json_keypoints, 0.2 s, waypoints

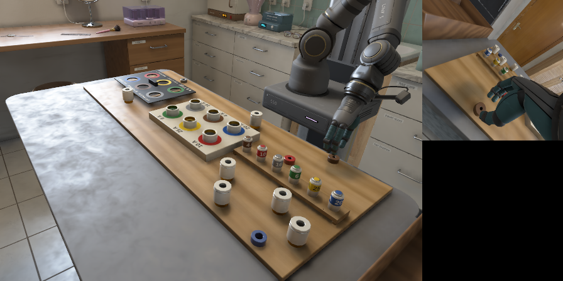R 344 290 53, 0 0 -100, 100 1 0, 30, tips 13 19 104, 20 61 105, 5 62 105. Base. Camera 948 553 408, -55 -66 -52, -78 62 4
{"arm": {"points": [344.2, 289.7, 173.1, 319.3, 289.9, 53.1, 369.1, 290.2, 53.1], "thumb": [13.0, 19.2, 104.2], "index": [19.9, 61.2, 105.1], "middle": [5.3, 61.9, 105.0]}, "base": [0.0, 0.0, 0.000]}

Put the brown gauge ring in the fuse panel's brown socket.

{"arm": {"points": [344.6, 290.1, 150.7, 319.9, 290.5, 30.7, 369.1, 290.6, 30.6], "thumb": [13.0, 20.2, 104.2], "index": [20.0, 59.2, 105.1], "middle": [5.3, 59.9, 105.0]}, "base": [-0.1, 0.0, 0.000]}
